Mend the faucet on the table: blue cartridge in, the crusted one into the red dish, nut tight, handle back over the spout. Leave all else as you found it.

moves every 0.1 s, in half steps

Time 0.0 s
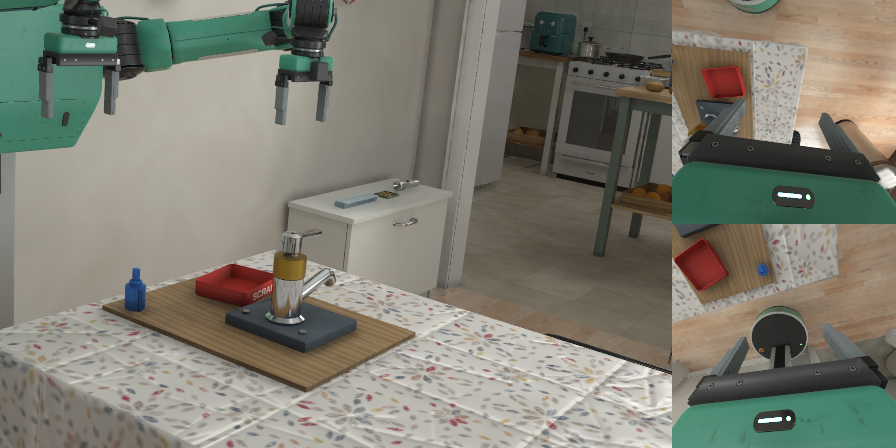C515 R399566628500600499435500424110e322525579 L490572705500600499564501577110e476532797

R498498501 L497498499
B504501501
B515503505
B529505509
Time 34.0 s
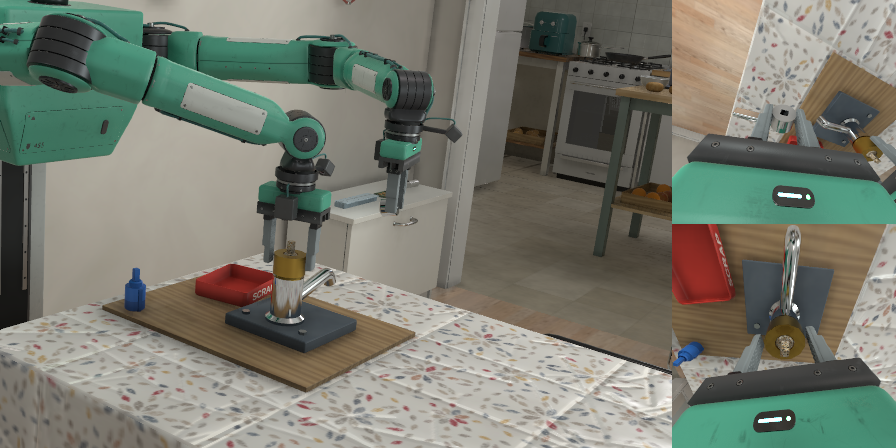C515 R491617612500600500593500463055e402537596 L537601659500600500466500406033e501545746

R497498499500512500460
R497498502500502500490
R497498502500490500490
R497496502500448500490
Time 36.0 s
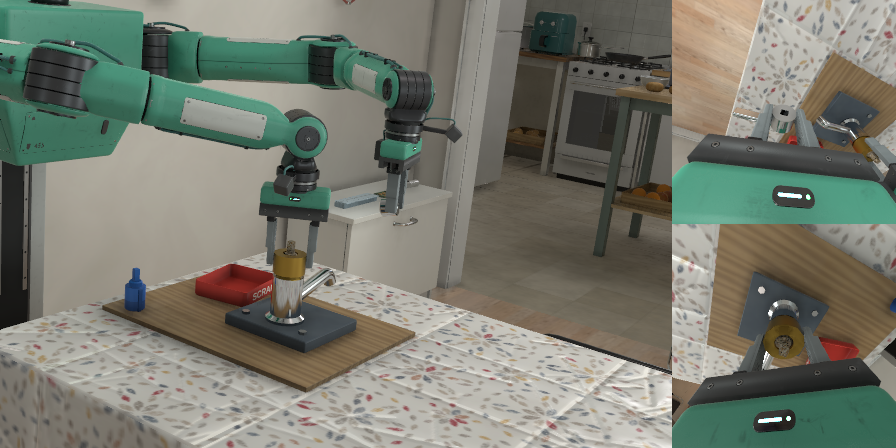C515 R491617612500600500400500492054e401547593 L537601659500600500466500406033e501545746

R496494500500380500500
R496494500500382500500
R496494500500386500500
R496494500500406500500
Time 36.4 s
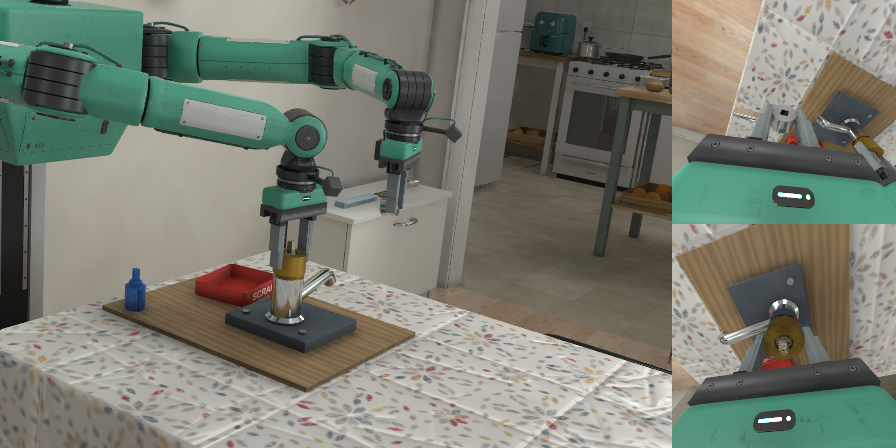C515 R491616612500600500441500419054e401548592 L537601659500600500466500406033e501545746

R497494499500432500500
R497498499500464500500
hold
hold
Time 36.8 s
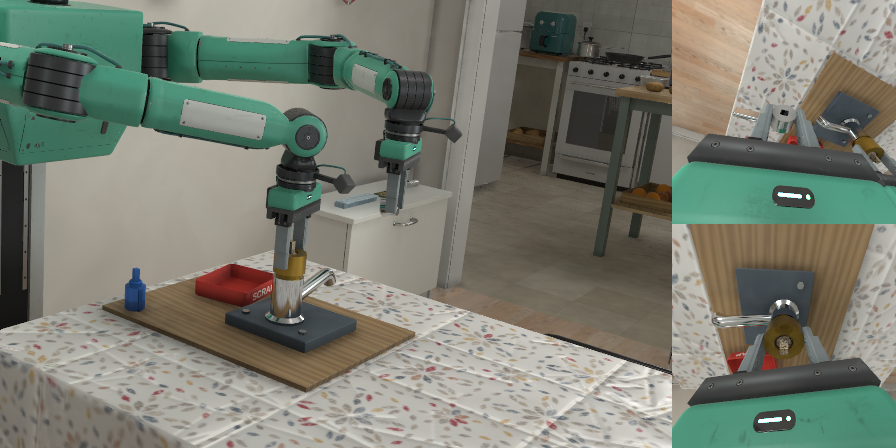C515 R491616612500600500461500408054e401549592 L537601659500600500466500406033e501545746

hold
R497478502
R498458501
R497440499
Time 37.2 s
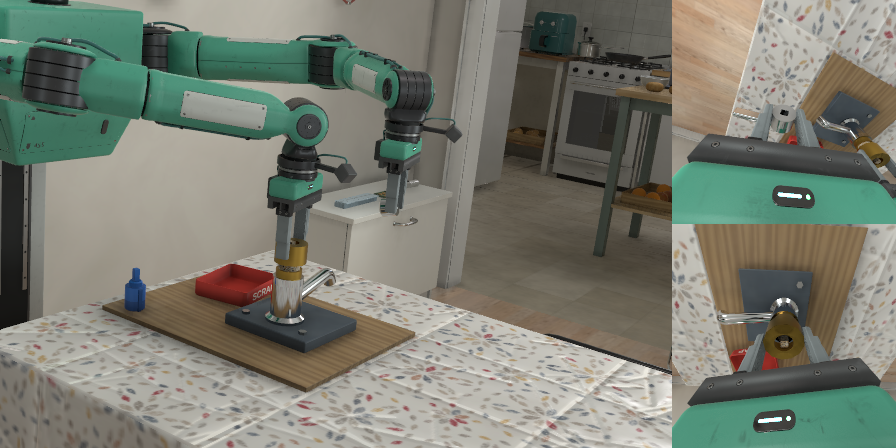C515 R491610612500600500461500408054e401546592 L537601659500600500466500406033e501545746

R492430498
R464436488500502500500
R432458476502504499500e445470451
R414494468502506499500
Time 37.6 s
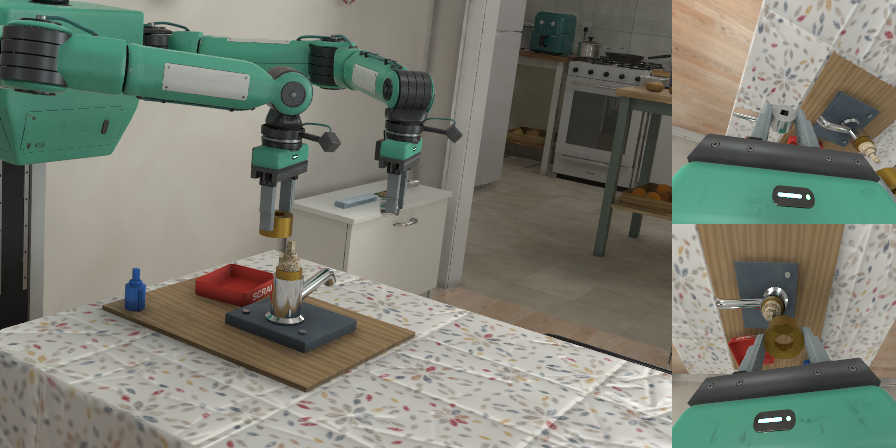C515 R482599609501600500459500409054e394539586 L537601659500600500466500406033e501545746

R408530467501508502500
R416560473501508502500
R428574478501508502500
R438584479500508500500
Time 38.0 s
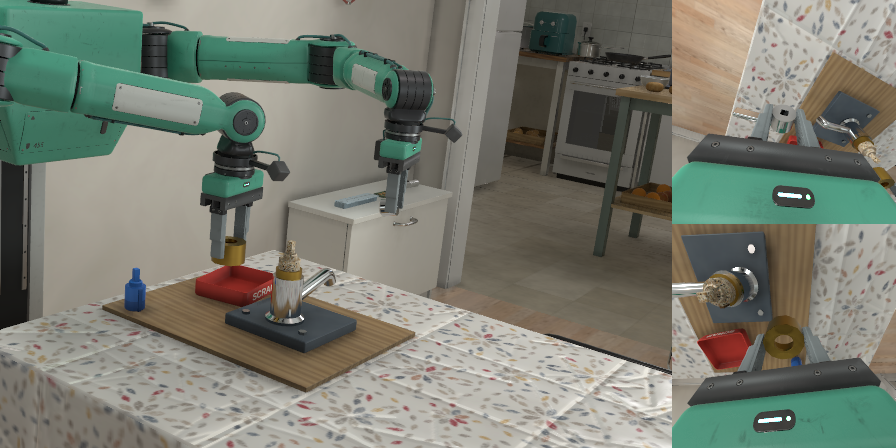C515 R465614603500600500453500412054e379543575 L537601659500600500466500406033e501545746

R449588483500506500500
R465594490
R482594496500502500500
R493580499e513540507
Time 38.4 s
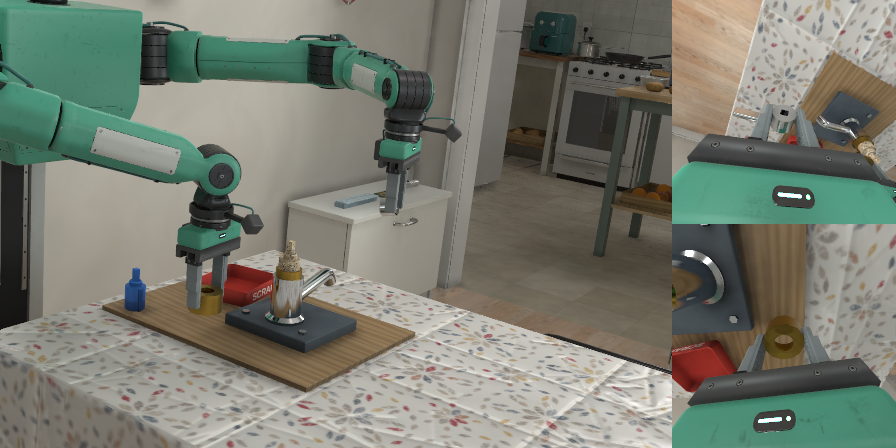C515 R459634601500600500451500413054e374553571 L537601659500600500466500406033e501545746

R497560499
R498538501
R497522502
R498510501
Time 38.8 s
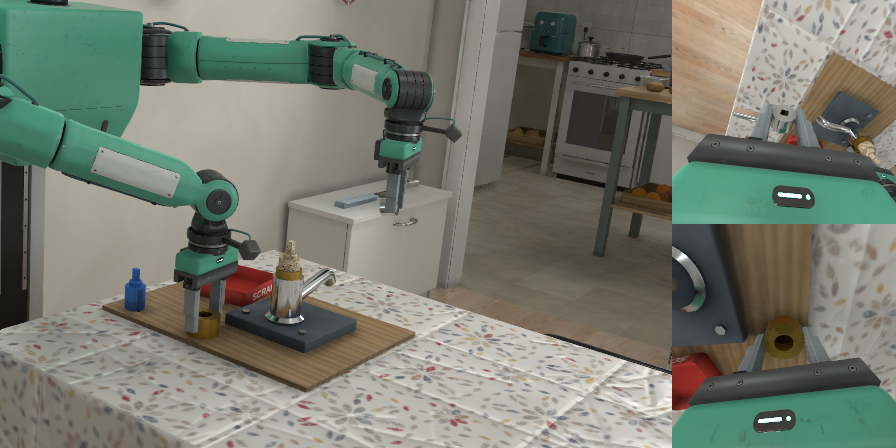C515 R459642601500600500451500413054e375558572 L537601659500600500466500406033e501545746

hold
hold
hold
R498498501500500500500
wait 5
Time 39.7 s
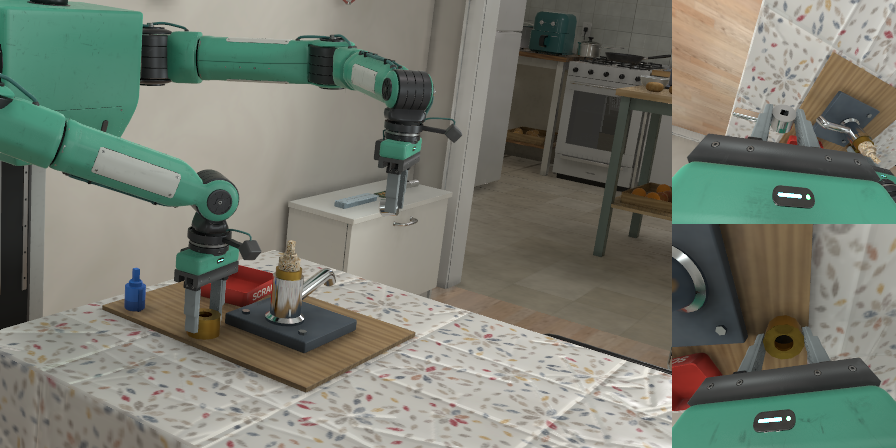C515 R459642601500600500451500413054e376558572 L537601659500600500466500406033e501545746

hold
hold
R498498501500500500516
hold
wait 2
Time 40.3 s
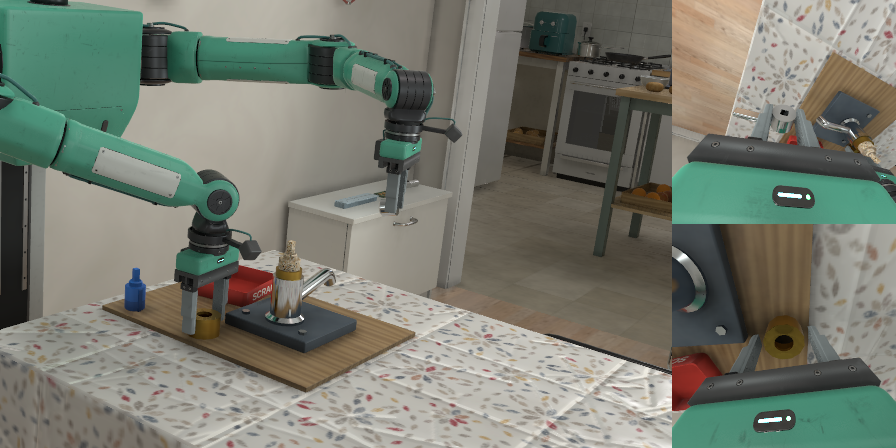C515 R459642601500600500451500413070e376558572 L537601659500600500466500406033e501545746

hold
R498486501
R497470499
R497444499
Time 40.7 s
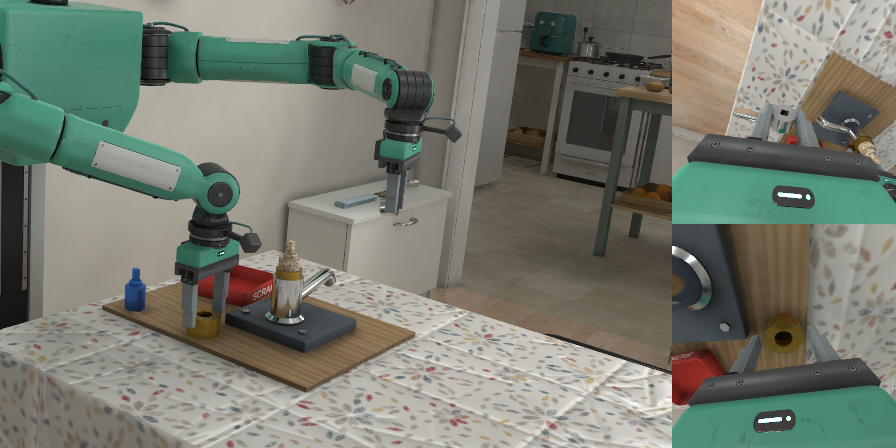C515 R459638601500600500451500413070e375556572 L537601659500600500466500406033e501545746

R498418501502500499462
R509402504
R526400510500502500500
R544404517498506501500
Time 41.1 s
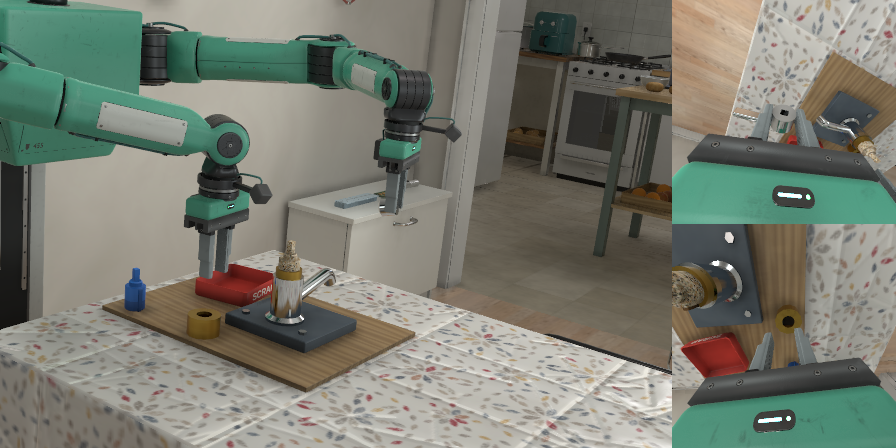C515 R463617602500600500450500413032e375548572 L537601659500600500466500406033e501545746

R556408522500508500500
R566418525500508500500e561466544
R576430529500508500500e572468556
R582454532499508498500
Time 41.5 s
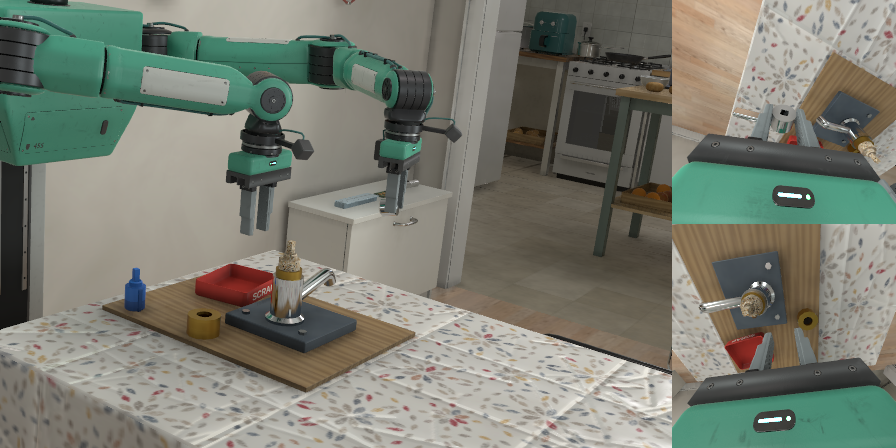C515 R479601608500600500445500417032e387539581 L537601659500600500466500406033e501545746

R584482531499506498500
R565512526500504500500
R537536514499504498500
R514546504499502498500
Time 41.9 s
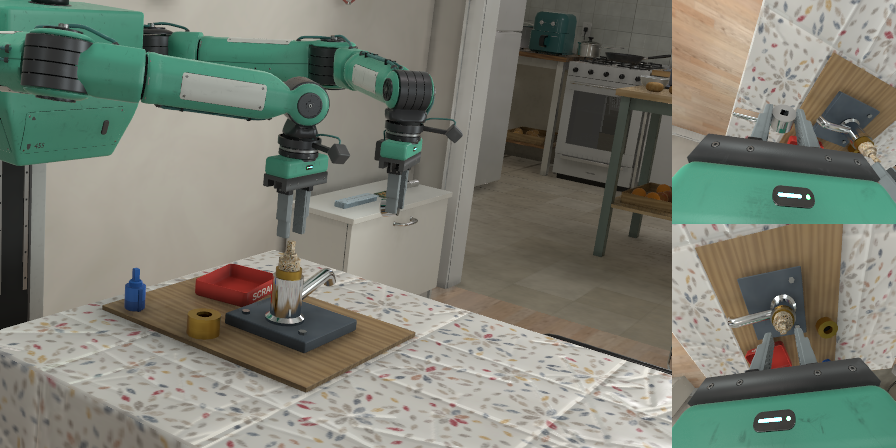C515 R491605612500600500442500419032e400542592 L537601659500600500466500406033e501545746

R500542500
R497528499
hold
hold
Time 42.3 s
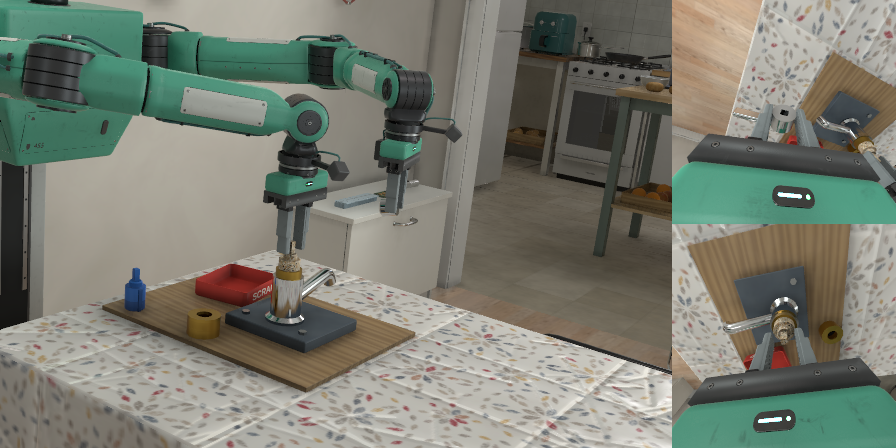C515 R491610612500600500442500419032e401545593 L537601659500600500466500406033e501545746

R496496500500500500468
hold
R497498499
hold
hold
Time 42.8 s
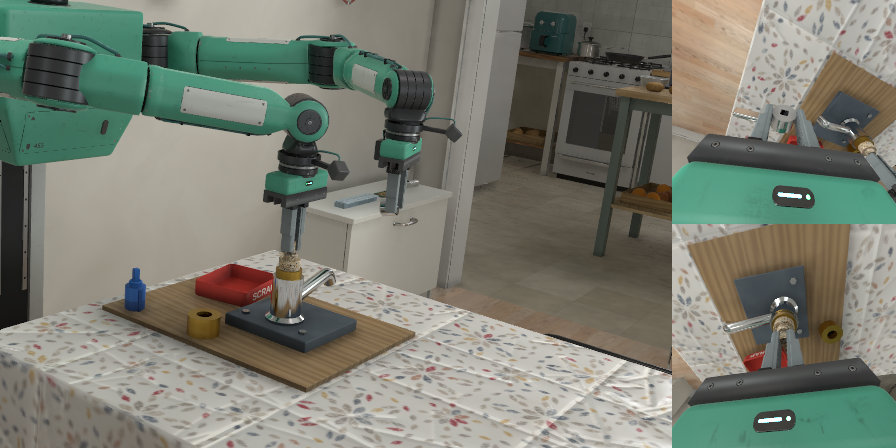C515 R491610612500600500442500419009e401545593 L537601659500600500466500406033e501545746

hold
R497484499
R497466499
R497450499
R494444506499500498500
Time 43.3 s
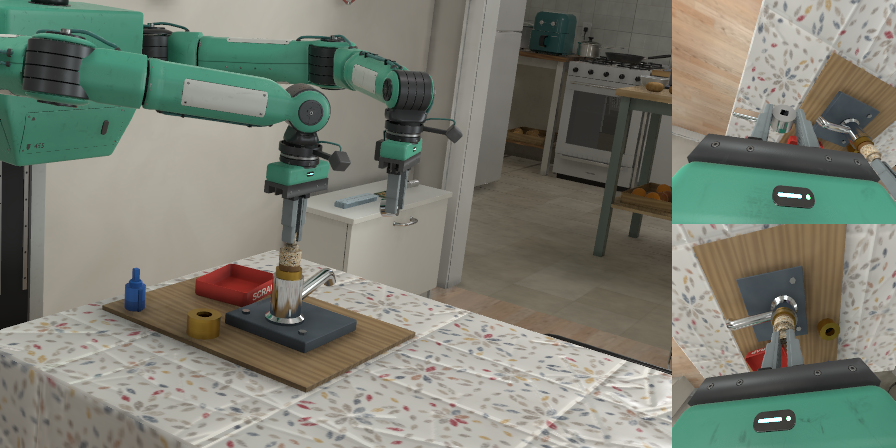C515 R491605612499600500442500419009e400543593 L537601659500600500466500406033e501545746

R479454532
R459478562
R449504577
R447518582
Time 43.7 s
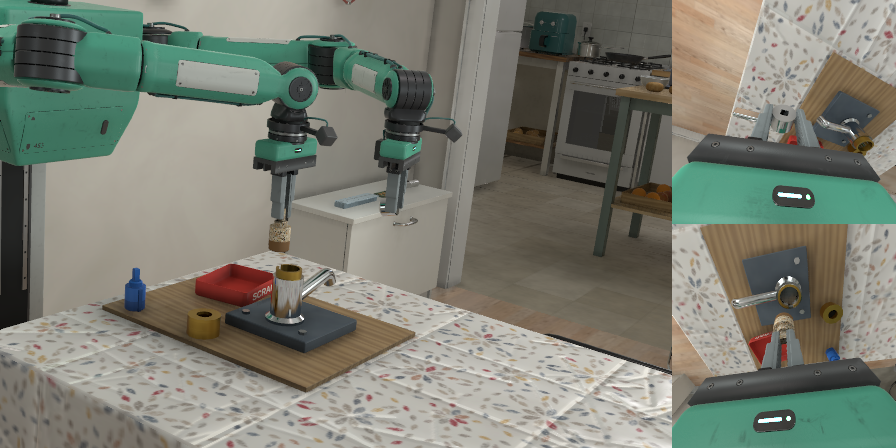C515 R484600624501600499442500419009e397538590 L537601659500600500466500406033e501545746

R449534581e499506498
R452544577
R452548575
R452550575
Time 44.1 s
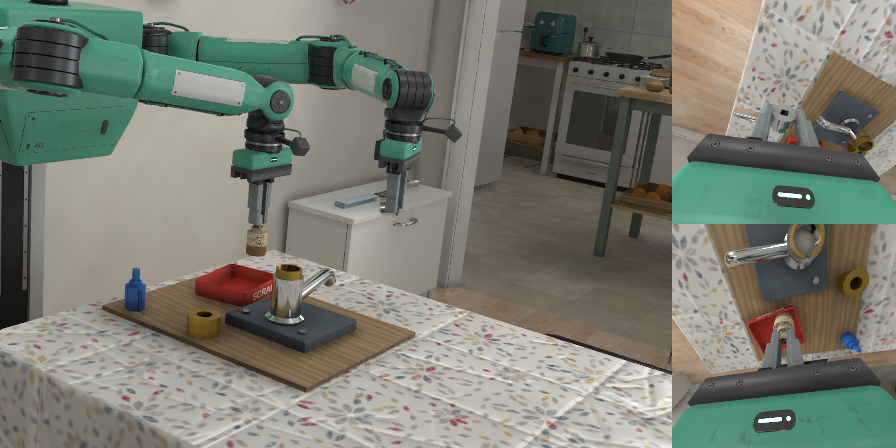C515 R474609641500600499442500419009e398540590 L537601659500600500466500406033e501545746

R457548567
R461546558
R474538540
R483530523
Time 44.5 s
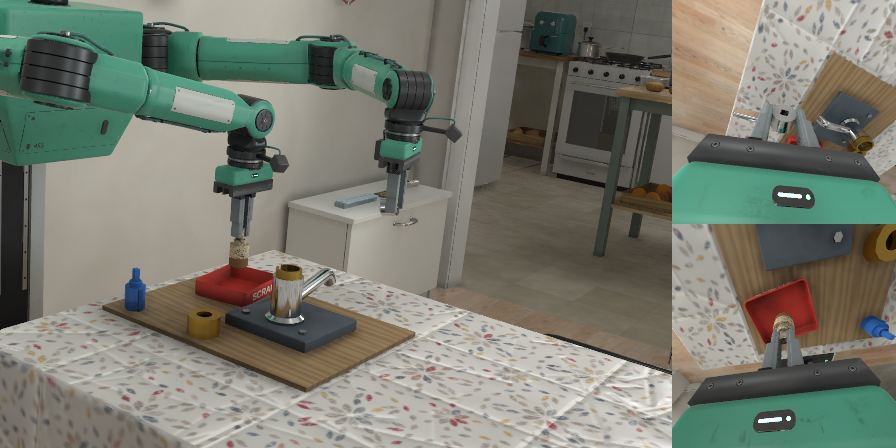C515 R467619654500600499442500418009e400545592 L537601659500600500466500406033e501545746

R490516508
hold
hold
hold
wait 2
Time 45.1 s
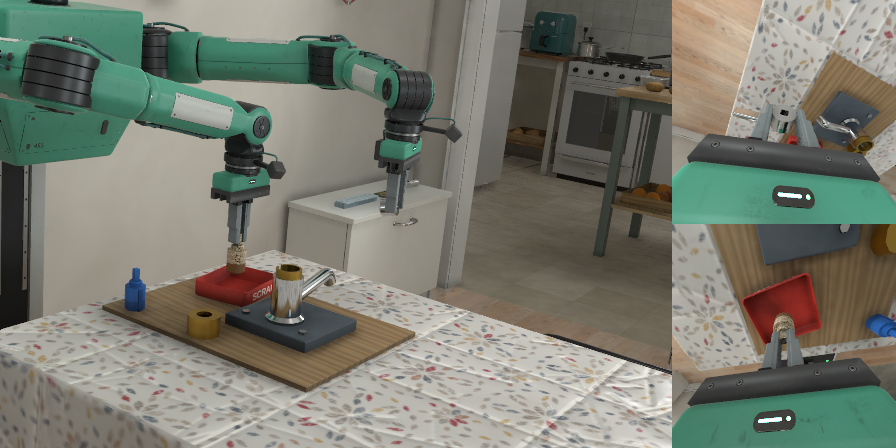C515 R466621655500600500442500419009e401546592 L537601659500600500466500406033e501545746

R500498500
hold
hold
hold
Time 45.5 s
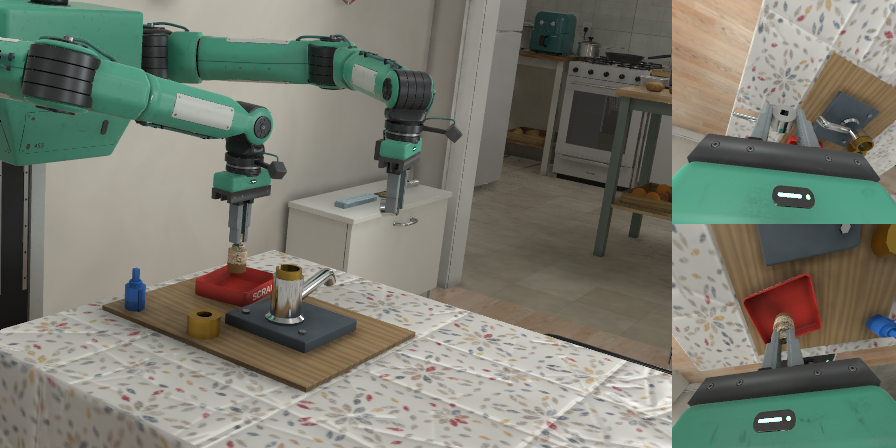C515 R467621655500600500442500419009e401546593 L537601659500600500466500406033e501545746

R497510499
R497522499
R497530499
R497532499
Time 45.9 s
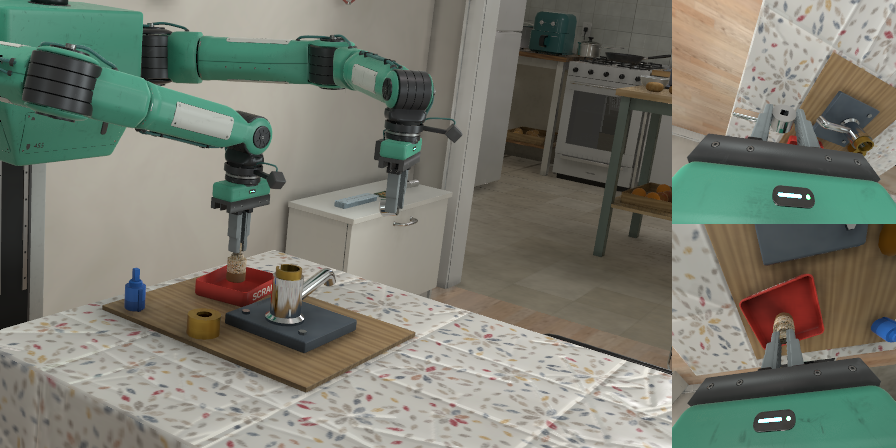C515 R467627654500600500442500418009e401548593 L537601659500600500466500406033e501545746

R496528500
R497518502500500500523
R498508501
hold
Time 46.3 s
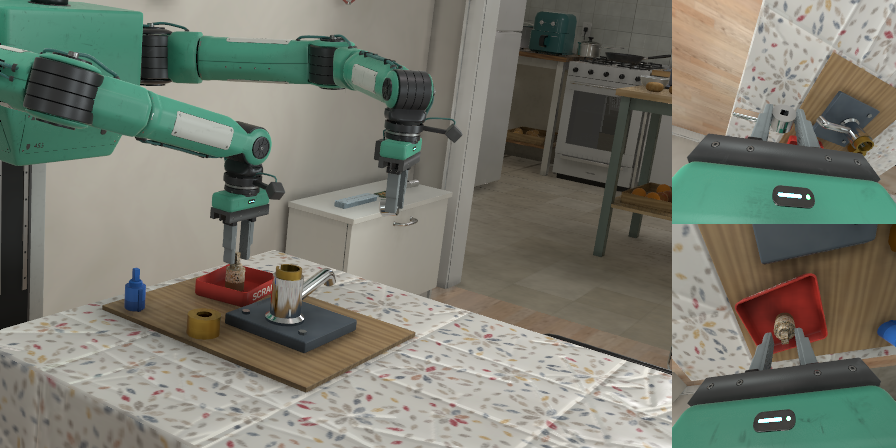C515 R466631655500600500442500419032e402551593 L537601659500600500466500406033e501545746

hold
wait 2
R497482499
R495464498
R482452487e485470485
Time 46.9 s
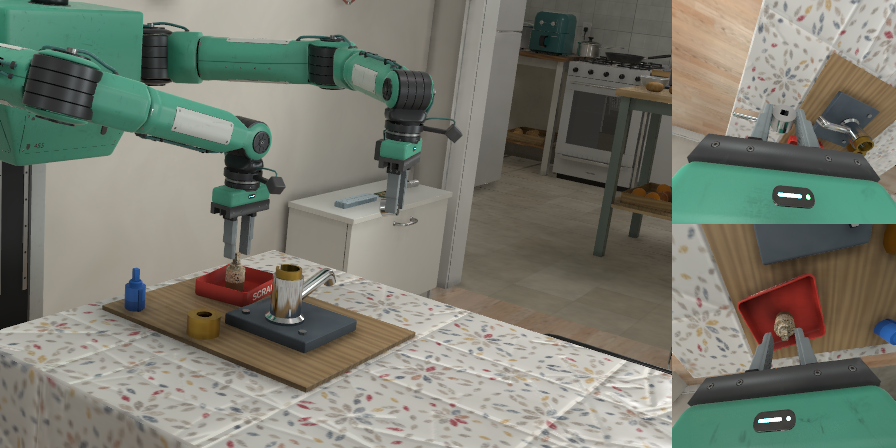C515 R466627654500600500442500418032e401549593 L537601659500600500466500406033e501545746

R462450473e470466471
R441468455e447478450
R423490444e432490439
R418500438e425496439
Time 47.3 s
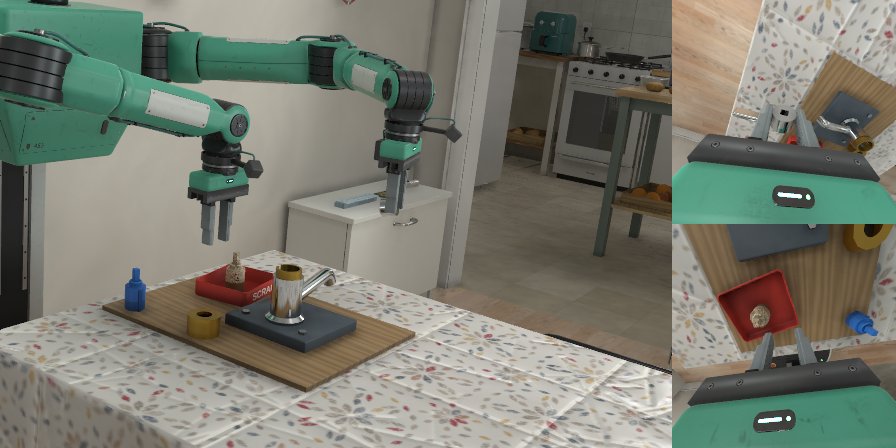C515 R455621646501600500442500418032e390544583 L537601659500600500466500406033e501545746

R418500438501500502500e423496444
R417500441
R418500443
R423502444
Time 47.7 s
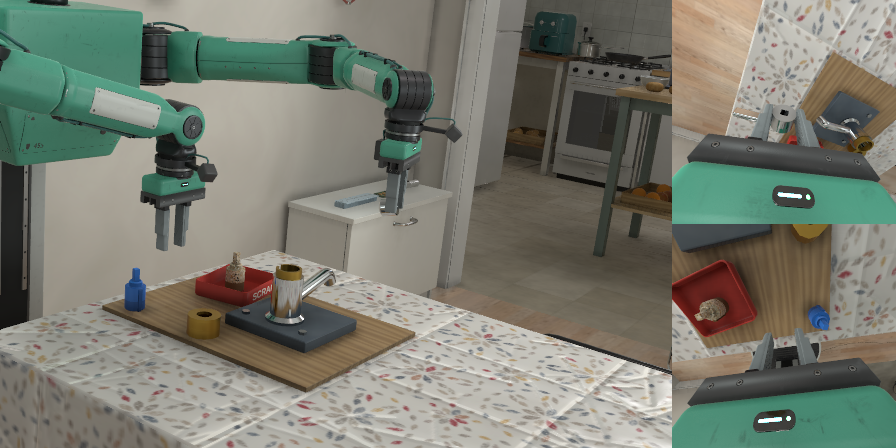C515 R437621632500600500442500418032e372543571 L537601659500600500466500406033e501545746

R432502451
R447500463
R466498476
R484498488
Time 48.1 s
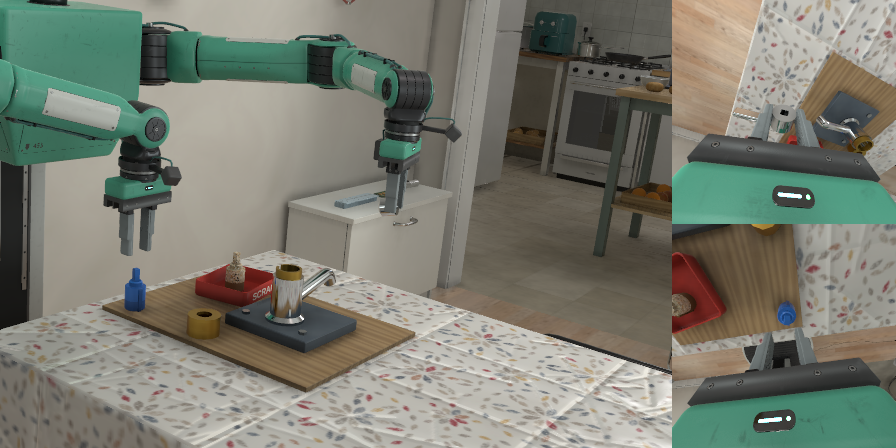C515 R425621624500600500442500418032e358543565 L537601659500600500466500406033e501545746

hold
R498500501
hold
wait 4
R499498503
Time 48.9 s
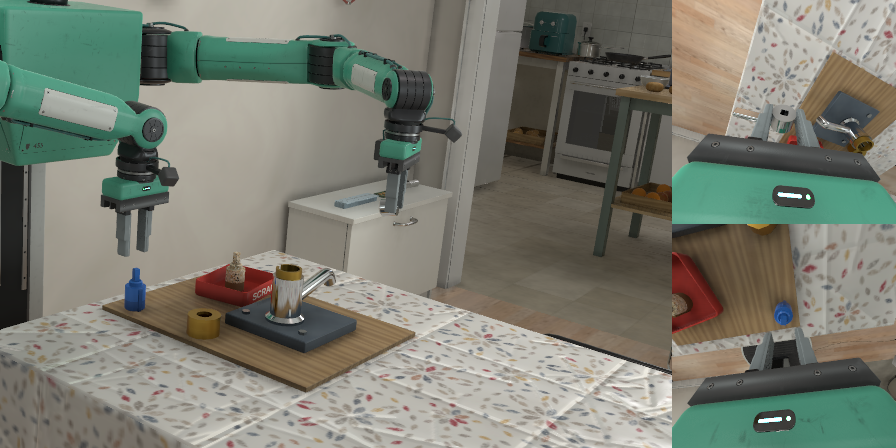C515 R425621623500600500442500418032e357543565 L537601659500600500466500406033e501545746

hold
hold
hold
R500502500500506500500
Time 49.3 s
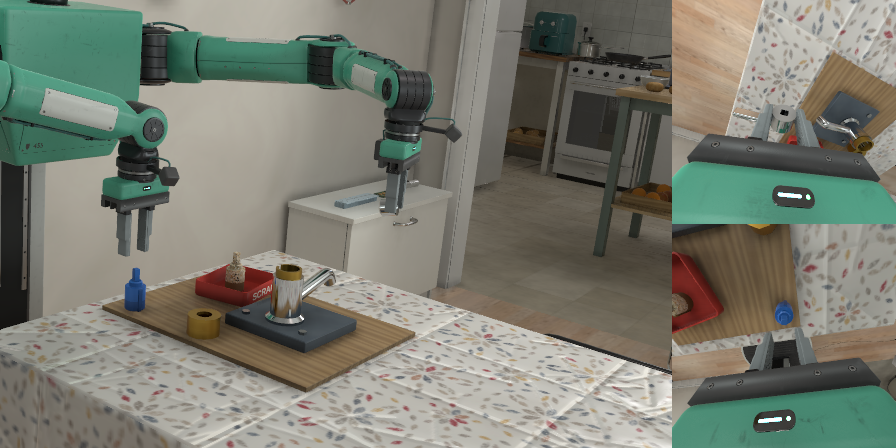C515 R425621624500600500442500419032e358543565 L537601659500600500466500406033e501545746

R503504496500512500500
R506506494500520500500e505500502
R508510493500526500500
R506522494499522498500
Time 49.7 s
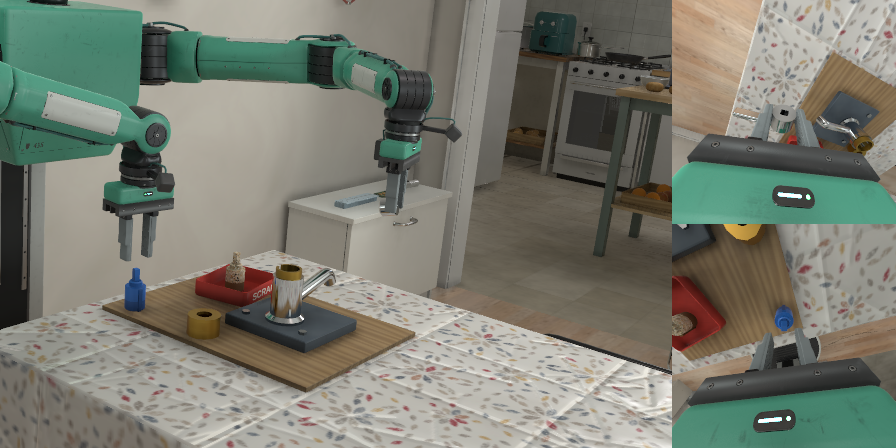C515 R427624622500600500430500429032e358543565 L537601659500600500466500406033e501545746

R504534495499514498500
R502536499
R498530501
R497518502
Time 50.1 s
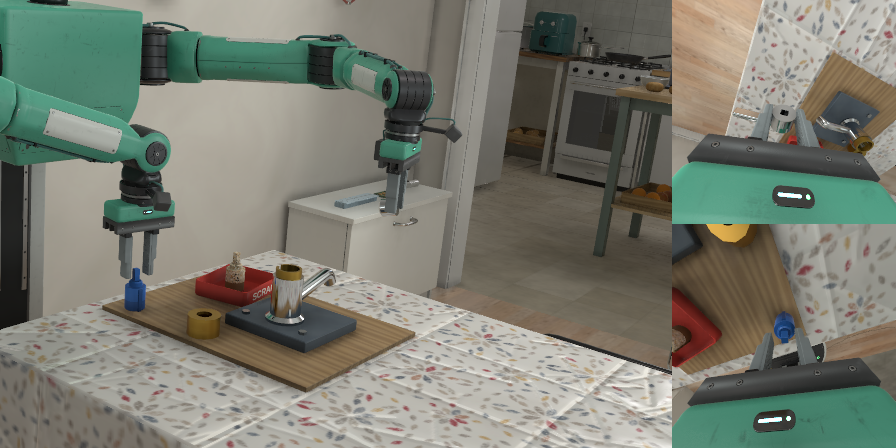C515 R427631622500600500427500432032e360548565 L537601659500600500466500406033e501545746

hold
hold
R498498501500500500468
hold
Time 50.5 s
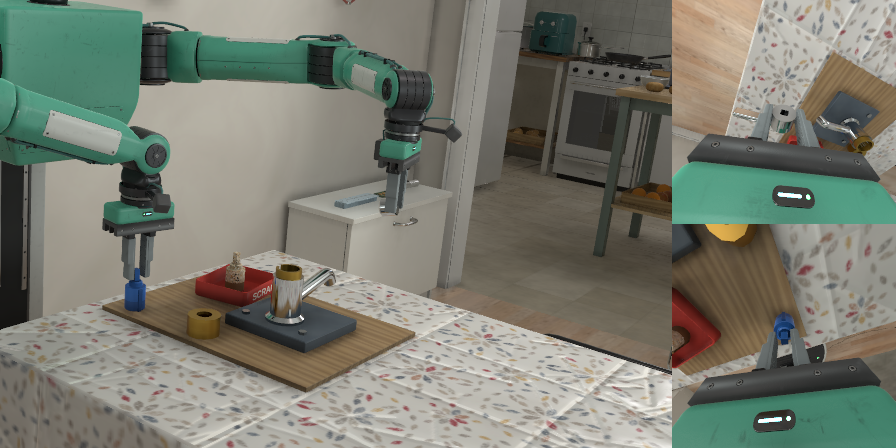C515 R427632622500600500427500432011e360548565 L537601659500600500466500406033e501545746

hold
hold
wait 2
R498480501
R498458501
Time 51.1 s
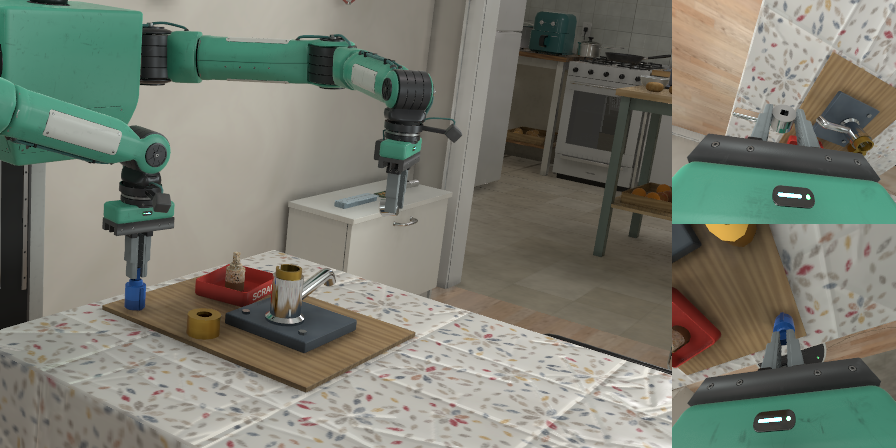C515 R427630622500600500427500432009e359548565 L537601659500600500466500406033e501545746

R500432500
R502412499500504500500e493450504
R509410500500516500500
R516424500500530500500
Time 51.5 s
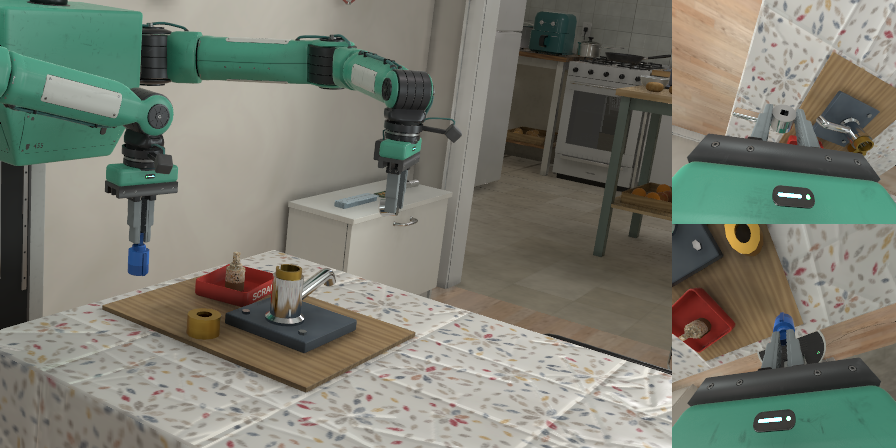C515 R428613622500600500423500436009e357538565 L537601659500600500466500406033e501545746

R526450497500544500500
R533472493500554500500
R536482494500560500500
R535484497500560500500e528486514
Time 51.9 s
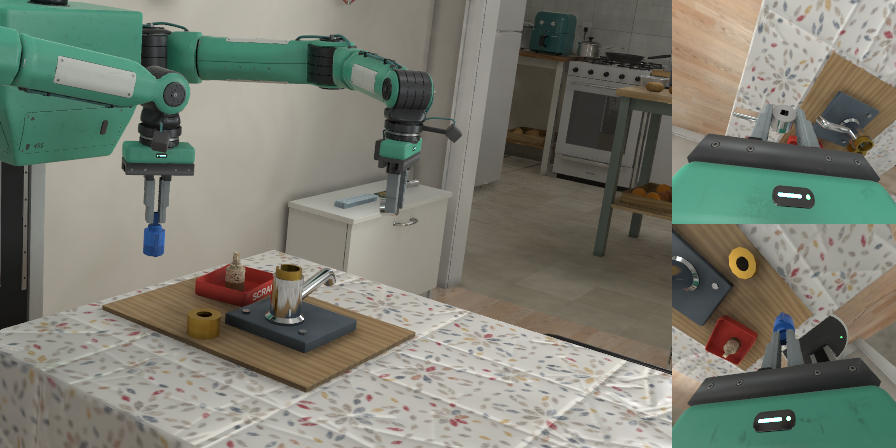C515 R435606620500600500405500470009e361534567 L537601659500600500466500406033e501545746

R535482497500560500500
R534482495500560500500
R534482495500560500500
R536482494499560498500
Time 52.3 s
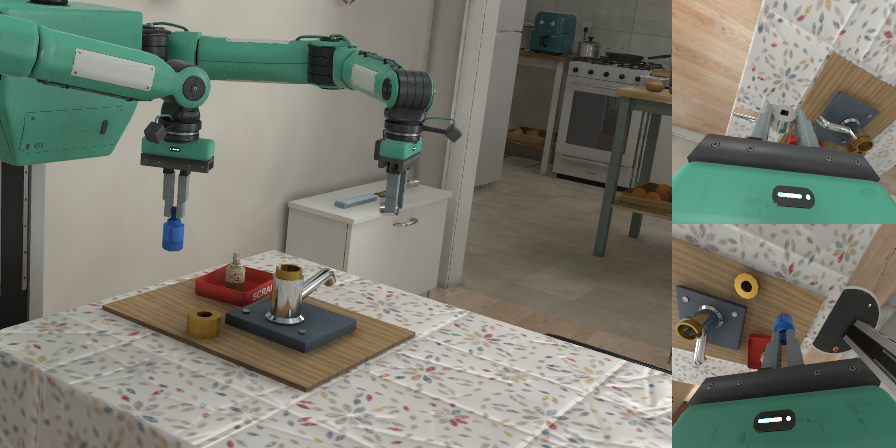C515 R443602619500600501401500515009e366531570 L537601659500600500466500406033e501545746

R536482494499560498500
R535482497500560500500
R537484496500560500500e531486519
R540488494497560499500e532486521
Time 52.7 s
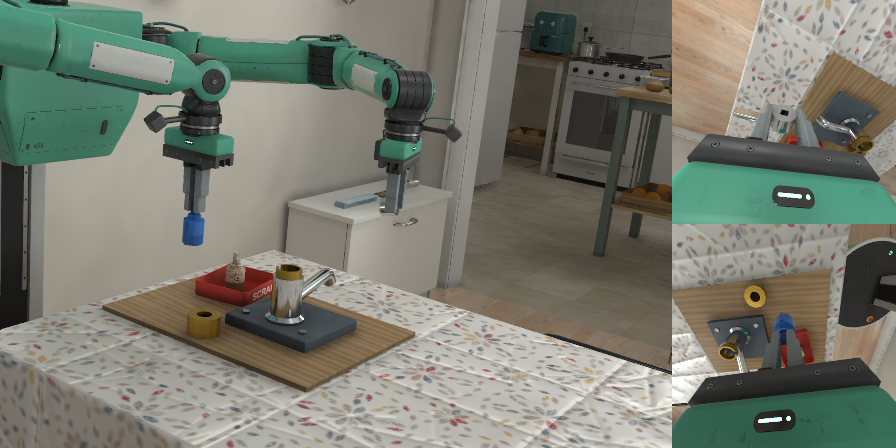C515 R451599618500600500418500558009e371529573 L537601659500600500466500406033e501545746

R544492494499560498500e535492522
R549496493500560500500
R552496491500560500500
R552498491499560498500
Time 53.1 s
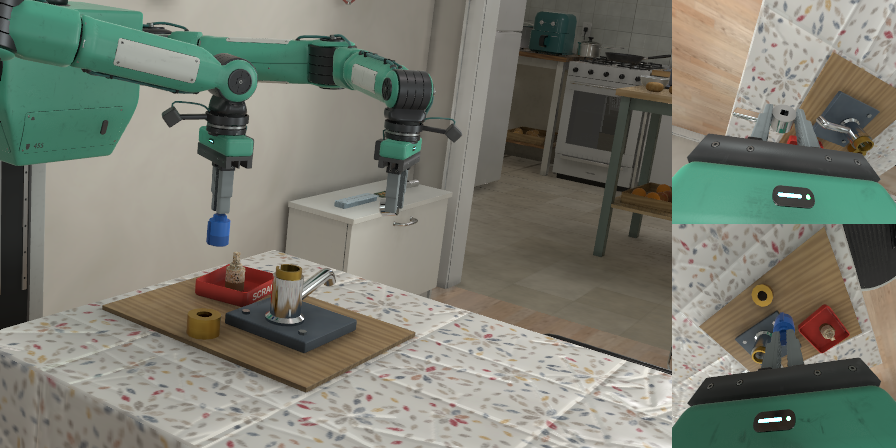C515 R463598616500600500453500588009e379527578 L537601659500600500466500406033e501545746

R552498494499560498500
R552498494500560500500
R552498491500560500500
R552498491499560498500
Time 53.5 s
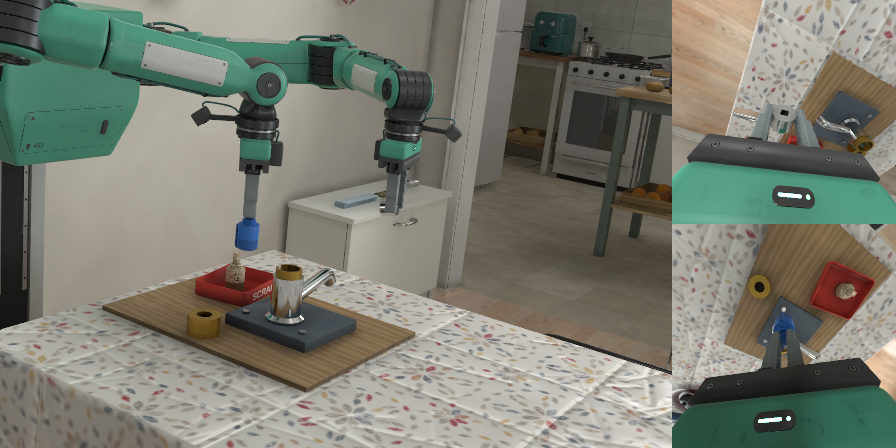C515 R475598614500600500497500600009e388528584 L537601659500600500466500406033e501545746

R551496492499560498500
R551496492499558498500
R546498493499552498500
R538498495499546498500e536504535
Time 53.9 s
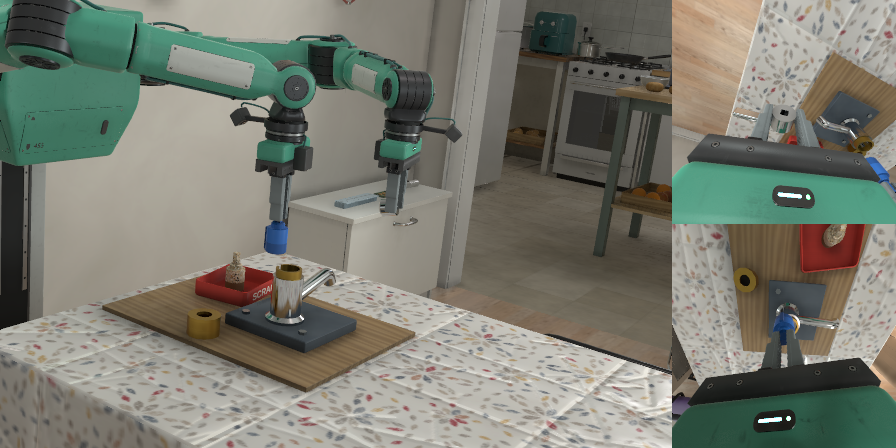C515 R486598613500600500540500592009e396529591 L537601659500600500466500406033e501545746

R529500495500536500500
R521504497500526500500
R509516500499514498500
R500522500499504498500
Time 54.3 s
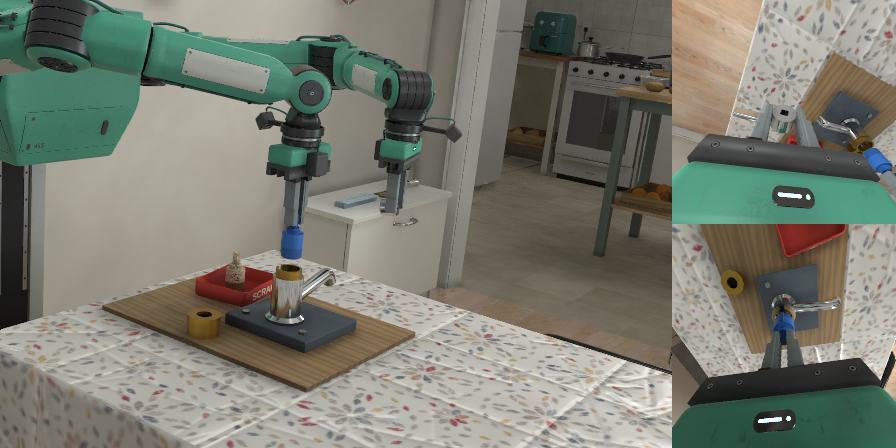C515 R492600612500600500558500581009e400530596 L537601659500600500466500406033e501545746

R497516499
hold
hold
R496496500
hold
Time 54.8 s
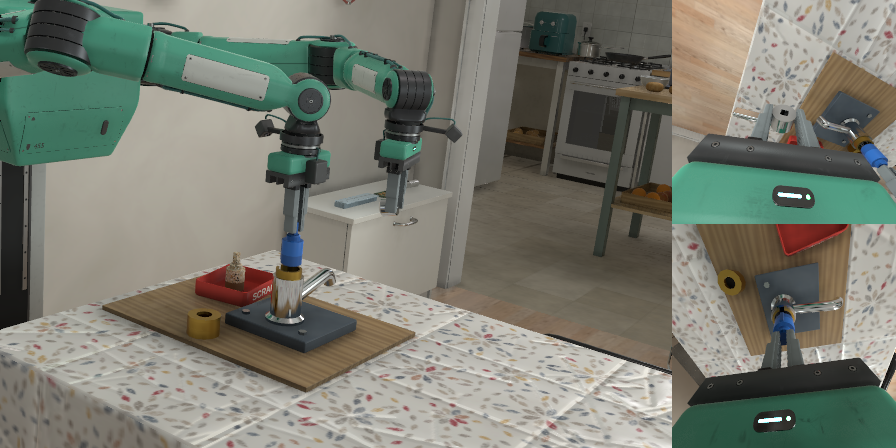C515 R492602612500600500558500581009e401531596 L537601659500600500466500406033e501545746

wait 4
R495498498
hold
hold
R497496499
hold
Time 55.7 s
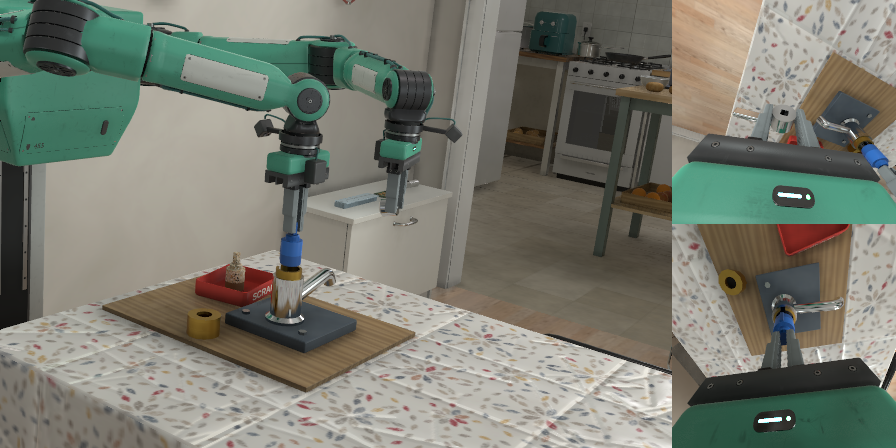C515 R491602612500600500558500581009e400531595 L537601659500600500466500406033e501545746

hold
R497500502
R497502502
R497506502
R496508500
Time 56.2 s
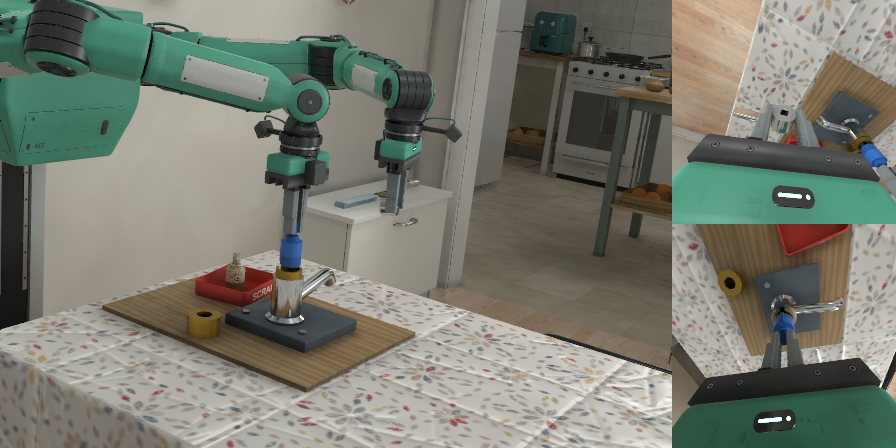C515 R491603612500600500558500581009e401532595 L537601659500600500466500406033e501545746

R497508499
R497508499
R496510500
R497510499500500500500
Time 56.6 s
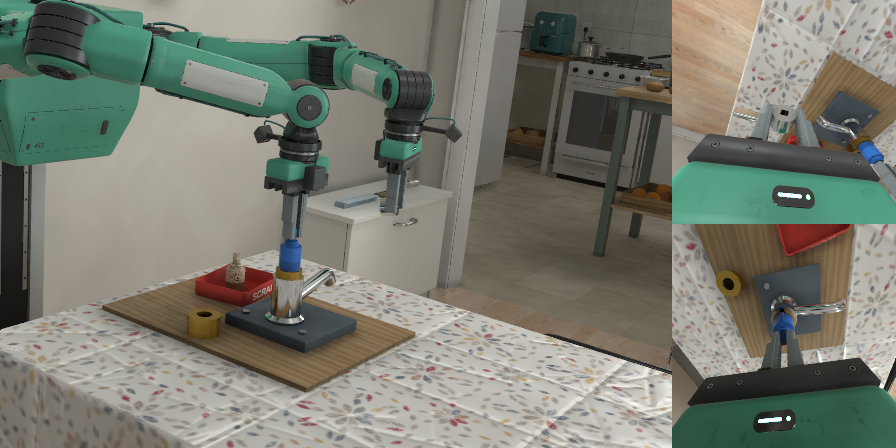C515 R491605612500600500558500581009e401533595 L537601659500600500466500406033e501545746

R497510499
R497510499
R497512499
R497512499
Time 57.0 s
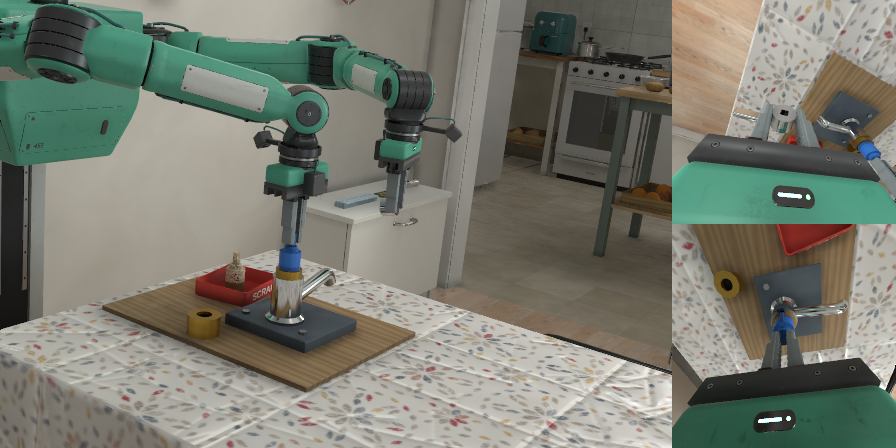C515 R491607612500600500558500581009e401534595 L537601659500600500466500406033e501545746

R497512499
R497510499
R497510499
R497512499
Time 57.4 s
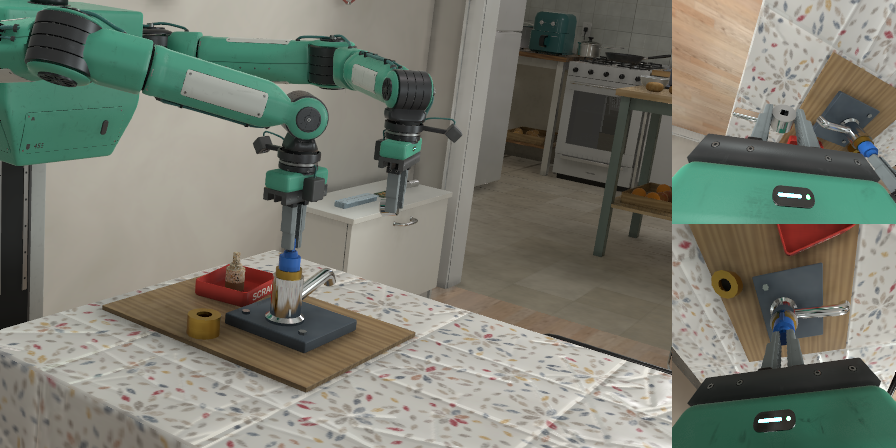C515 R491609612500600500558500581009e401535595 L537601659500600500466500406033e501545746

R497512499
R497512499
hold
R497498499
